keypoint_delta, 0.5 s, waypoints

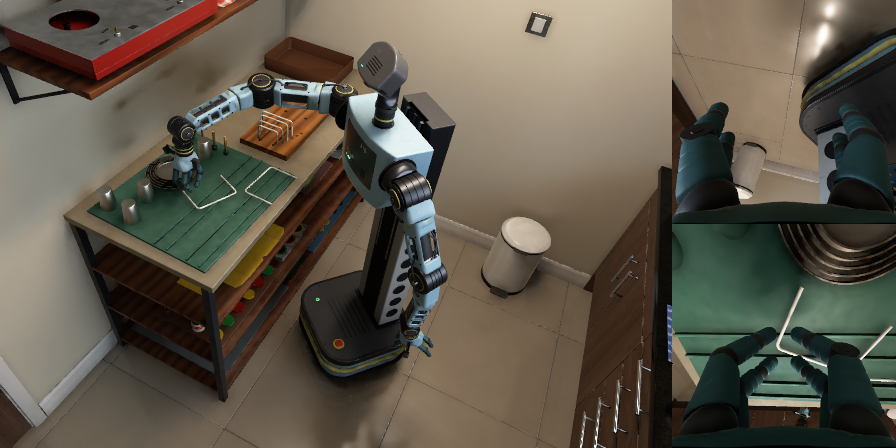R -392 1189 1293, 1 100 -7, 48 5 88, 14, tips 19 -15 131, 19 15 131, -19 15 131, -19 -15 131. L 459 1678 1005, 27 95 17, -92 19 35, 112, tips 19 66 131, 19 -66 131, -19 -66 131, -19 66 131. Base. Camera 2128, 7 72 69, 100 -10 0

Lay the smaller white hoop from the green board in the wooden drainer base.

R486518509486502521512498511t500499500i500501500m500500500r500499500 L500500500 B500500500
